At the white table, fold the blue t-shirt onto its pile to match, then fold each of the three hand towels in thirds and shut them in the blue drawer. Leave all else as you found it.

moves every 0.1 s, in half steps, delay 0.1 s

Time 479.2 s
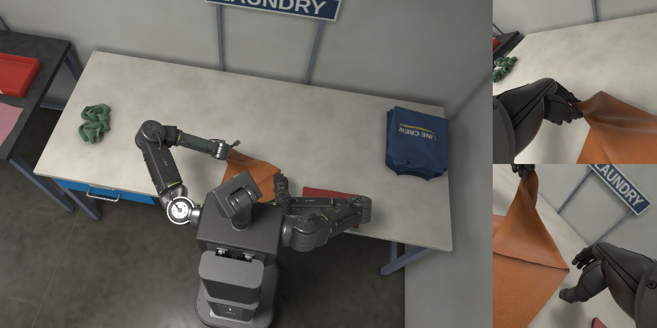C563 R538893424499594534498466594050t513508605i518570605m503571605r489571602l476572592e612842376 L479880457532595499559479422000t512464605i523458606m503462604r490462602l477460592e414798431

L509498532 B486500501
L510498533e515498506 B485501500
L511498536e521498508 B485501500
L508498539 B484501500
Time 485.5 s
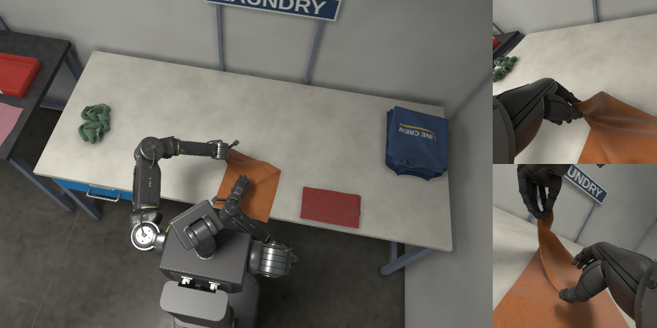C563 R494898429500582557551451570050t513508605i518570605m503571605r489571602l476572592e542884338 L479880457533594500559479422000t512464605i523458606m503462604r490462602l477460592e414802416

R480530537521526518500e418512496
R481530536520524520500
R482528534520524520500
R486520525515518514500
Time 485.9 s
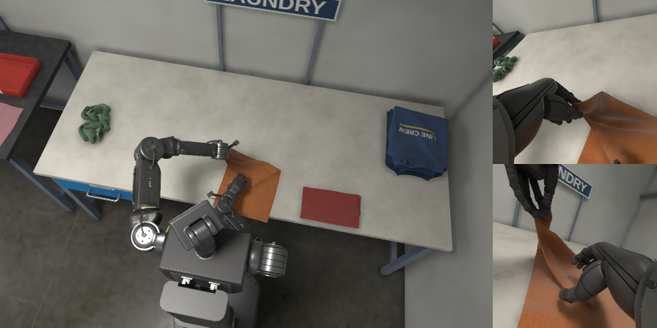C563 R491903436501575566566450557050t513508605i518570605m503571605r489571602l476572592e528886337 L479880457533594500559479422000t512464605i523458606m503462604r490462602l477460592e414802416

hold
hold
R498500499
R498500499502500501500
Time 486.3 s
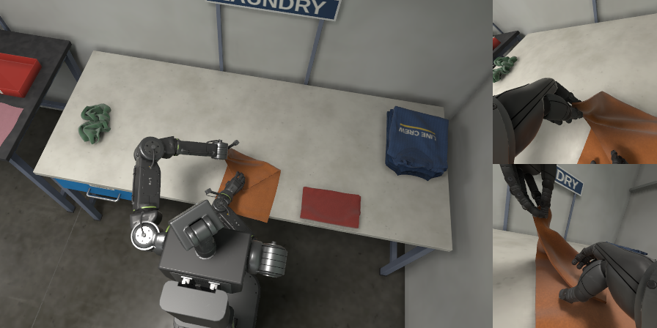C563 R490905438502572569571450550050t513508605i518570605m503571605r489571602l476572592e522886339 L479880457533594500559479422000t512464605i523458606m503462604r490462602l477460592e414802416

hold
hold
R501498498
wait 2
R502500507
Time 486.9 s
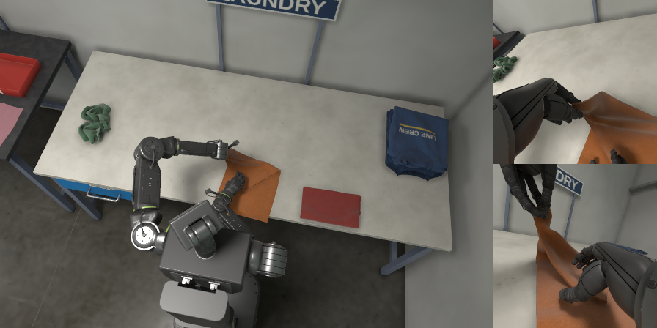C563 R489905438501572570571451550050t513508605i518570605m503571605r489571602l476572592e522886339 L479880457533594500559479422000t512464605i523458606m503462604r490462602l477460592e414802416

R501504516
R501506526
R501508528
R500506530
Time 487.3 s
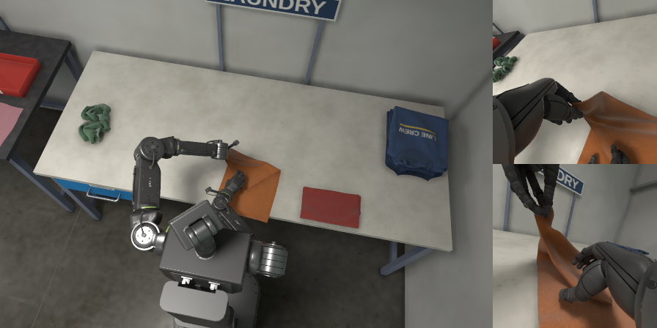C563 R490906441501572570571450550050t513508605i518570605m503571605r489571602l476572592e522886340 L479880457533594500559479422000t512464605i523458606m503462604r490462602l477460592e414802416

R500504530
R505502526
R512500524
R516500519
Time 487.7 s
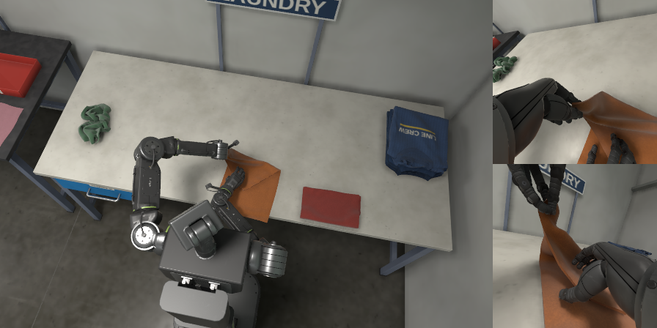C563 R490906446501572570571450550050t513508605i518570605m503571605r489571602l476572592e520884344 L479880457533594500559479422000t512464605i523458606m503462604r490462602l477460592e414802416

R516500519
R518498519
R518498519
R523498512
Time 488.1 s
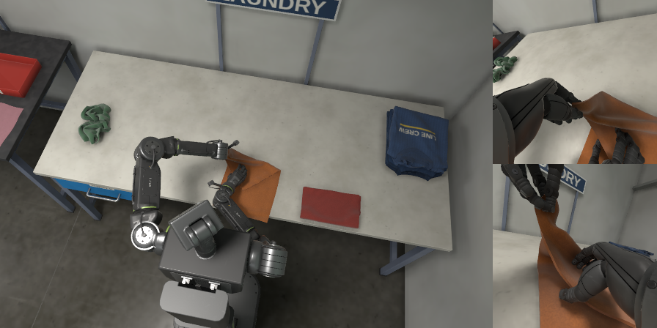C563 R493907450501572570571451550050t513508605i518570605m503571605r489571602l476572592e521883347 L479880457533594500559479422000t512464605i523458606m503462604r490462602l477460592e414802416

R526496505
R531494498
R532494494
R530494490500498497500
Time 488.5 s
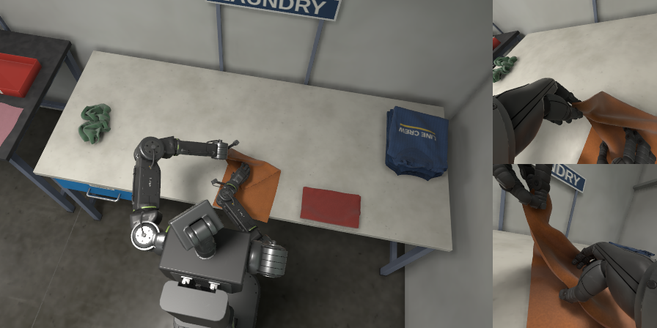C563 R496906451501572570571451550050t513508605i518570605m503571605r489571602l476572592e523883347 L479880457533594500559479422000t512464605i523458606m503462604r490462602l477460592e414802416

R525494486499496492500
R522492484500494487500
R520492483498494486500
R519492482501494486500
